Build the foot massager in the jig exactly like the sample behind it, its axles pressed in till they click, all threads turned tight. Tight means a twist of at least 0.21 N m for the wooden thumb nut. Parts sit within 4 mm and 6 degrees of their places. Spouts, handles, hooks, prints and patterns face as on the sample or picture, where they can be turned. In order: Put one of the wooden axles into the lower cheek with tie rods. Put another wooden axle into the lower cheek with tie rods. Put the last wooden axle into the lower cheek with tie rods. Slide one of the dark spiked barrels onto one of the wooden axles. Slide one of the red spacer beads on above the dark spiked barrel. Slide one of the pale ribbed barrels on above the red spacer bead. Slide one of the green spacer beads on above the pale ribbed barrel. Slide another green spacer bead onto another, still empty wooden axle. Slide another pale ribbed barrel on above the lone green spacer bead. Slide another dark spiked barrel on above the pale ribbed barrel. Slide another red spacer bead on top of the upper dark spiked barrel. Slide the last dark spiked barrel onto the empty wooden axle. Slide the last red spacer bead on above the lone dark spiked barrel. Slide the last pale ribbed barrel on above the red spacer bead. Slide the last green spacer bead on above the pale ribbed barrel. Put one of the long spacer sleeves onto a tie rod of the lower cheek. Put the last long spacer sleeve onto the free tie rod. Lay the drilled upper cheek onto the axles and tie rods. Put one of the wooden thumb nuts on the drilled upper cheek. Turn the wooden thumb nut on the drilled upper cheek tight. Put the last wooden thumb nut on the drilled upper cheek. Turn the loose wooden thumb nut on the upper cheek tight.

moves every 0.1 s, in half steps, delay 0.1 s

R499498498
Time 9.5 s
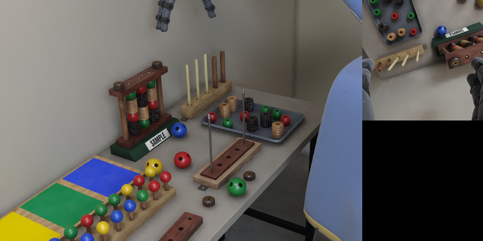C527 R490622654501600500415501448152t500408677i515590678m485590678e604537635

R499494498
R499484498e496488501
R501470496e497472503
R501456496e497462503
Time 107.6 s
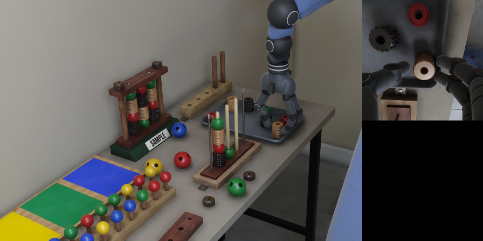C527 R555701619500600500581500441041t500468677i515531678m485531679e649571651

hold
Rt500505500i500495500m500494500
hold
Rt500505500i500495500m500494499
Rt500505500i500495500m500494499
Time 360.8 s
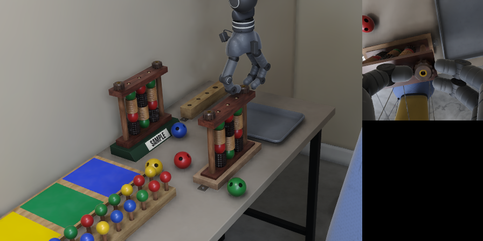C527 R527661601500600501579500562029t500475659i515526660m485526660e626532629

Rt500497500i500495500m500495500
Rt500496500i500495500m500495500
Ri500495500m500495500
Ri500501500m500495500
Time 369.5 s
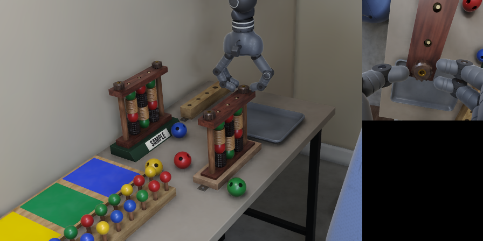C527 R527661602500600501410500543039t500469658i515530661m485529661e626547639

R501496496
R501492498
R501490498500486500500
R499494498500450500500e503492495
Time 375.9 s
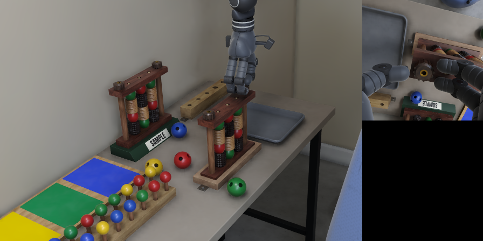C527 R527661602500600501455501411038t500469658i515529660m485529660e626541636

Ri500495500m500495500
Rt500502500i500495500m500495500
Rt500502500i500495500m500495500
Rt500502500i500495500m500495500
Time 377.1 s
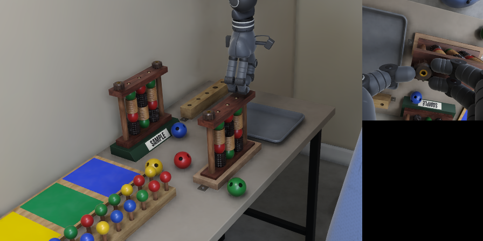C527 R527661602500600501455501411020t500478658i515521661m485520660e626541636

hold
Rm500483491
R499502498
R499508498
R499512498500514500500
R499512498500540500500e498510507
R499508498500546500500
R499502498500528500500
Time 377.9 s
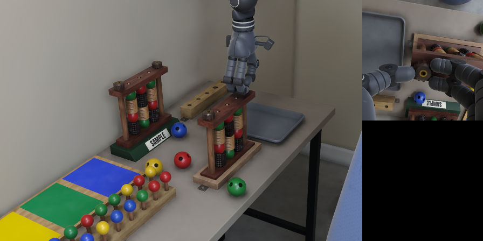C527 R527661602500600501444500417021t500477658i515520660m485521660e626542636

R499498498
hold
hold
R499506498
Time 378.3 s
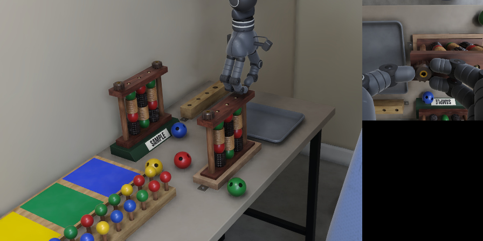C527 R527661602500600501436500423021t500477658i515520661m485521661e626542636

R499512498500508500500
R499512498500532500500
R499512498500552500500e496512507
R498506499500540500500e499508504
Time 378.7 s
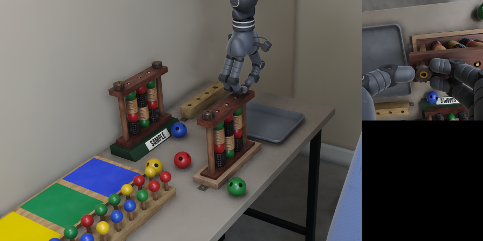C527 R527661602500600501426500433021t500477658i515518660m485522661e626543637

R499498498
hold
Ri500487493
hold
hold
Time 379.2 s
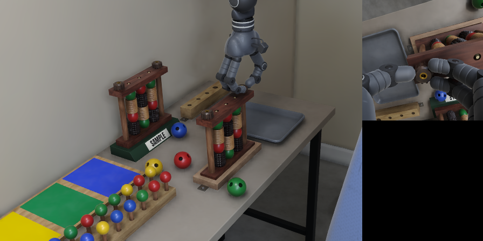C527 R527661602500600501419500441020t500478658i515517660m485523661e626543637

Rt500514492i500490494m500485493
Rt500505498i500496498m500494498
Rt500499500i500501500m500501500
Rt500498500i500502500m500502500
Rt500496500i500504500m500504500
Rt500495500i500505500m500504500
Rt500493500i500512500m500507499
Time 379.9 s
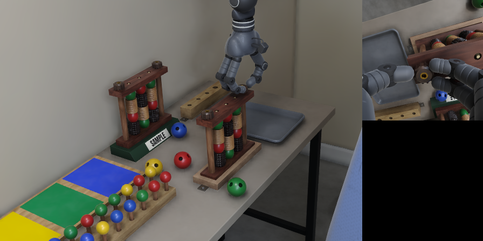C527 R527661602500600501418500442025t500475658i515519660m485526661e626543637

Rt500495500i500512499m500504499
Ri500508499m500501499
Ri500501500m500499500
hold
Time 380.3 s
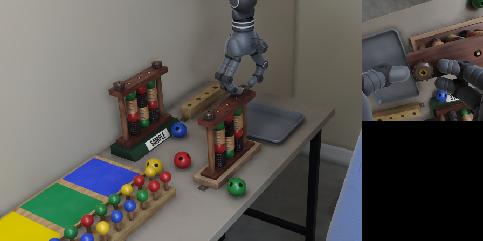C527 R527661602500600501418500442039t500469658i515530660m485529660e626543637

hold
R499498498500494500500t500501500
R499498498500460500500
R499498496502426499500e501494496
R499496496502438499500
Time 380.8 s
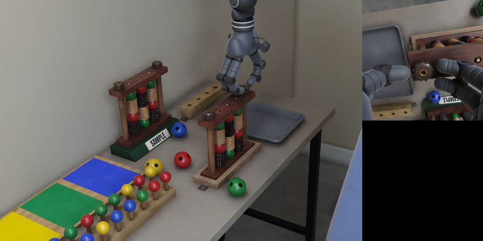C527 R527661602500600500432500427037t500470658i515529660m485529660e626543637

R499496496500472500500
hold
hold
Rt500501500i500499500m500498500
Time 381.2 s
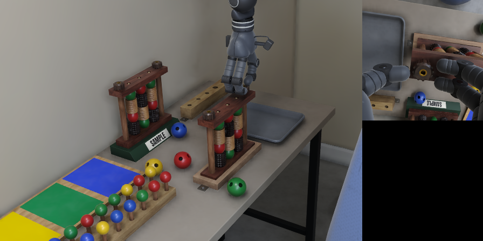C527 R527661602500600500448500414037t500470658i515529660m485529660e626542636

Rt500504500i500495500m500495500
Rt500504500m500495500
Rt500504500i500495500m500495500
Ri500495500m500495500
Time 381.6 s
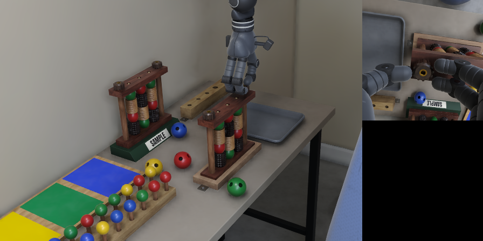C527 R527661602500600500448500415029t500473658i515525660m485525660e626542636

Rt500502500i500495500m500495500
Rt500503500i500495500m500495500
Rt500504500i500500501m500495500
Rt500499500m500495500
Rt500504498i500496498m500496498
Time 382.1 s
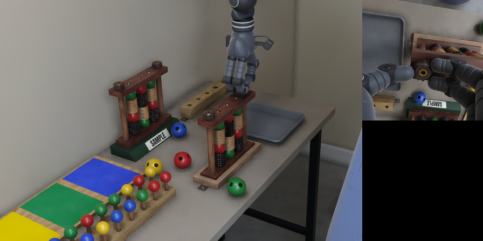C527 R527661602500600500448500415022t500476659i515521661m485519661e626542636

Rt500510494i500490495m500491495
Rt500517491i500486493m500486492
Rt500518490i500484492m500485491
Rt500519490i500483492m500483491
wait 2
Ri500482491m500483490
R501504498
R501510498
R501512498502520499500
R501512498500546500500e496510507
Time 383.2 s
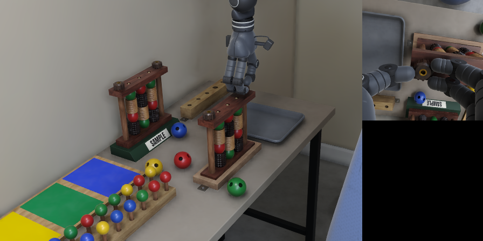C527 R527661602500600500448500415020t500477658i515521660m485519661e626542636

R499506498500544500500e500508506
R500500500
R499498498
hold
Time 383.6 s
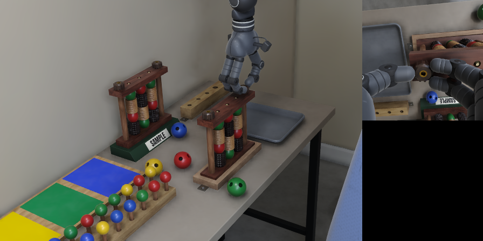C527 R527661602500600501430500428021t500477658i515520661m485521661e626542636

hold
Rt500513494i500489495m500487494
R499498498t500503499i500497499m500497499
R499498498500504500500t500499500i500501500m500501500
Rt500497500i500503500m500502500
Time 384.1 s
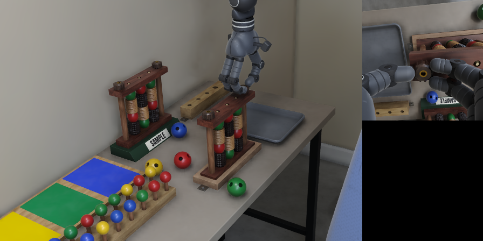C527 R527661602500600501430501429021t500477658i515520661m485521661e626542636

Rt500496500i500504500m500504500
Rt500494501i500507500m500507500
Rt500488502i500516500m500513500
Rt500487508i500517508m500516508
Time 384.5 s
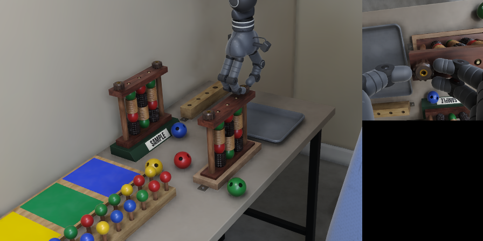C527 R527661602500600501429501430033t500471659i515526661m485527661e626542636

Ri500512508
Rt500495505
hold
hold
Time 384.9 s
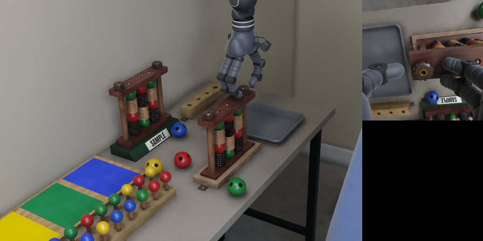C527 R527661602500600501429500430058t500459666i515540668m485540669e626542636

hold
Ri500501501
Rt500499501
R499498498
R499494498
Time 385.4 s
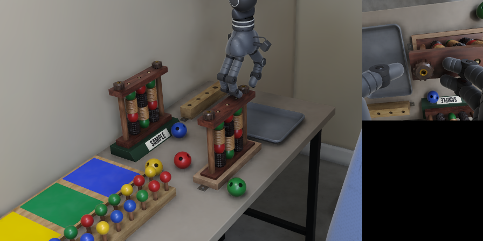C527 R527661602500600500429500430059t500459667i515540669m485540669e627542636

R499482496
R501466496
R503444495
R510430491e525470479
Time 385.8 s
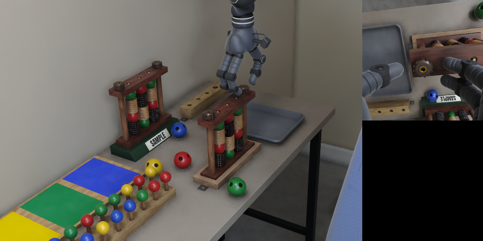C527 R527657602500600500429500430060t500458668i515541669m485541669e627541636

R522430480e535466476
R530438473
R532452473
R527464478
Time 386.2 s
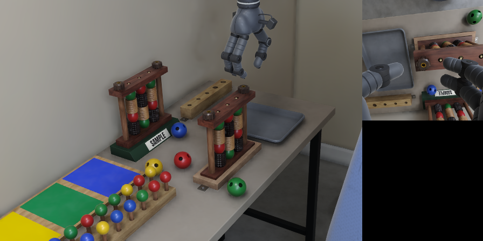C527 R530645599500600501429500430060t500458668i515541670m485541669e635534631

R520476482
R511484487
R506492492
hold
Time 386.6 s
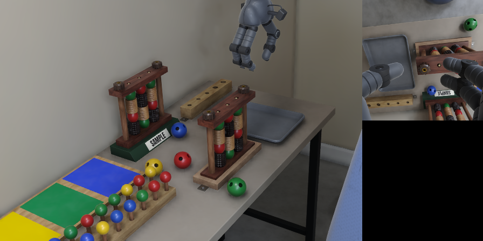C527 R536638595500600501429500430060t500458668i515541670m485541669e639532629

hold
hold
hold
hold
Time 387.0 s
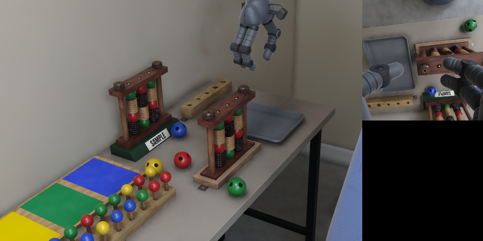C527 R536637595500600501429500430060t500458668i515541670m485541669e640532629

hold
hold
hold
hold
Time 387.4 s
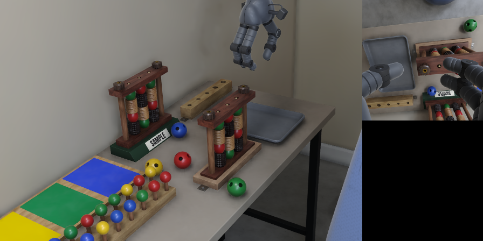C527 R536637595500600501429500430060t500458668i515541670m485541669e640532629

done
